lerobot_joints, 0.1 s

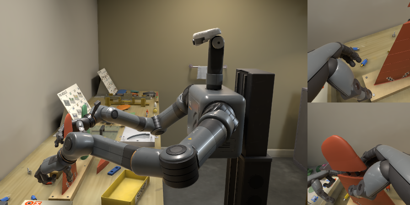R joints 31 37 -27 110 58 -42 67, 631 -8 203, -1 91 -42, 100 3 3, 42, tips 18 18 124, 26 76 125, 6 76 124, -18 102 121. L joints 50 68 -55 108 63 -45 61, 643 156 112, -2 -42 -91, -100 5 0, 69, tips 17 -4 124, 27 -90 125, 6 -90 124, -13 -40 67. Torso joints 594. Base. Camera 362 1148 610, -6 -98 -21, -100 6 2
{"right_j1.pos": 31.1, "right_j2.pos": 37.1, "right_j3.pos": -27.1, "right_j4.pos": 109.8, "right_j5.pos": 58.5, "right_j6.pos": -42.2, "right_j7.pos": 66.8, "right_grip.pos": 44, "right_thumb_x.pos": 17.7, "right_thumb_y.pos": 17.5, "right_thumb_z.pos": 123.6, "right_index_x.pos": 26.2, "right_index_y.pos": 76.0, "right_index_z.pos": 124.5, "right_middle_x.pos": 5.6, "right_middle_y.pos": 76.1, "right_middle_z.pos": 124.3, "right_ring_x.pos": -17.5, "right_ring_y.pos": 101.9, "right_ring_z.pos": 120.9, "left_j1.pos": 50.1, "left_j2.pos": 67.9, "left_j3.pos": -55.3, "left_j4.pos": 108.1, "left_j5.pos": 62.7, "left_j6.pos": -44.6, "left_j7.pos": 61.2, "left_grip.pos": 72, "left_thumb_x.pos": 16.9, "left_thumb_y.pos": -3.9, "left_thumb_z.pos": 123.8, "left_index_x.pos": 27.5, "left_index_y.pos": -89.5, "left_index_z.pos": 124.8, "left_middle_x.pos": 5.6, "left_middle_y.pos": -89.7, "left_middle_z.pos": 124.3, "left_ring_x.pos": -13.1, "left_ring_y.pos": -40.0, "left_ring_z.pos": 67.0, "t1.pos": 593.6, "forward.pos": 0.0, "left.pos": 0.0, "turn_left.pos": 0.0}

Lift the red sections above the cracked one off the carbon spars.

{"right_j1.pos": 28.9, "right_j2.pos": 36.2, "right_j3.pos": -28.5, "right_j4.pos": 108.7, "right_j5.pos": 56.5, "right_j6.pos": -39.3, "right_j7.pos": 65.8, "right_grip.pos": 43, "right_thumb_x.pos": 17.2, "right_thumb_y.pos": 17.5, "right_thumb_z.pos": 123.9, "right_index_x.pos": 26.0, "right_index_y.pos": 75.1, "right_index_z.pos": 124.3, "right_middle_x.pos": 5.6, "right_middle_y.pos": 76.5, "right_middle_z.pos": 123.7, "right_ring_x.pos": -17.5, "right_ring_y.pos": 97.7, "right_ring_z.pos": 120.9, "left_j1.pos": 50.0, "left_j2.pos": 67.9, "left_j3.pos": -55.3, "left_j4.pos": 108.0, "left_j5.pos": 62.6, "left_j6.pos": -44.5, "left_j7.pos": 61.2, "left_grip.pos": 72, "left_thumb_x.pos": 17.0, "left_thumb_y.pos": -3.8, "left_thumb_z.pos": 123.8, "left_index_x.pos": 27.6, "left_index_y.pos": -89.7, "left_index_z.pos": 124.8, "left_middle_x.pos": 5.6, "left_middle_y.pos": -89.5, "left_middle_z.pos": 124.6, "left_ring_x.pos": -13.1, "left_ring_y.pos": -40.3, "left_ring_z.pos": 67.3, "t1.pos": 594.6, "forward.pos": 0.0, "left.pos": 0.0, "turn_left.pos": 0.0}
